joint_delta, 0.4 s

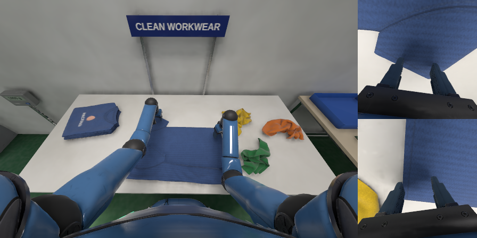R joints 8 18 91 1 -102 -24, 556 -277 872, 10 0 -100, -29 96 -3, 56. L joints -5 39 52 -2 -76 -2, 710 170 858, 25 1 -97, 11 99 4, 56. Torso joints 702. Base. Head 0 52. Camera 106 0 1621, 62 0 -79, 0 -100 0

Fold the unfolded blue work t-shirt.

R497530450493505671500 L508517462493538561500 B500500500
